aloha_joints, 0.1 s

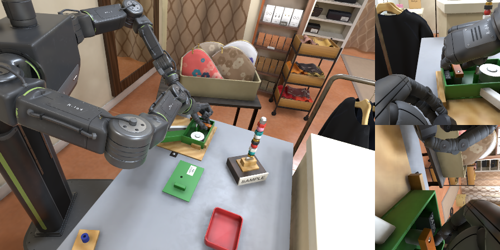R joints 79 24 -97 97 28 -53 18, 596 6 38, 59 -28 -76, 42 91 0, 13, tips 13 22 104, 13 57 105, 6 37 62, -8 34 56, -18 33 50. L joints 98 54 -125 114 46 -15 95, 497 104 39, -11 -61 -78, -98 17 1, 18, tips 14 -24 104, 20 -56 105, 6 -54 105, -8 -36 47, -18 -35 43. Torso joints 658. Base. Camera 439 -676 585, 9 77 -63, 100 -6 8
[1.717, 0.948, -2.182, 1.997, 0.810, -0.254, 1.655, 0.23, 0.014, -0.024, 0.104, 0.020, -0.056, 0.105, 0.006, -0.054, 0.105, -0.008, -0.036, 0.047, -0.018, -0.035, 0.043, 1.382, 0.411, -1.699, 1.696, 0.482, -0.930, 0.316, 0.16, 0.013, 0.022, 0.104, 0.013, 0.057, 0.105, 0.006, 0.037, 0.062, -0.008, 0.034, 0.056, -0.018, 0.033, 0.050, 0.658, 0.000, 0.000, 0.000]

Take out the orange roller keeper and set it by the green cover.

[1.718, 0.948, -2.182, 1.997, 0.811, -0.254, 1.655, 0.03, 0.015, -0.035, 0.101, 0.019, -0.048, 0.103, 0.005, -0.049, 0.103, -0.008, -0.036, 0.047, -0.018, -0.034, 0.043, 1.382, 0.411, -1.699, 1.696, 0.482, -0.930, 0.316, 0.11, 0.013, 0.025, 0.104, 0.013, 0.053, 0.105, 0.006, 0.037, 0.062, -0.008, 0.034, 0.055, -0.018, 0.033, 0.050, 0.658, 0.000, 0.000, 0.000]
